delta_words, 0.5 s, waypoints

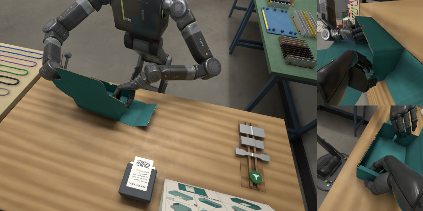R -342 736 617, 0 92 40, 95 13 -29, 4, tips 19 38 122, 21 57 123, 5 58 123, -13 57 121, -27 59 109. L -144 696 488, -27 71 -66, 93 1 -37, 23, tips 15 -27 124, 21 -65 126, 4 -65 125, -13 -64 121, -28 -66 109. Base. Camera 762, 4 82 57, 100 -5 0

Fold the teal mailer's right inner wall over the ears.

R right 2 down 4 away 1 tipaway 0 close 4t499521491i499491497m500497499r500498500l499500500 L right 34 up 53 away 10 tipaway 20 cw 3 tipright 1 close 11t500494500i500507500m500505500r500505500l501504500 B500500500
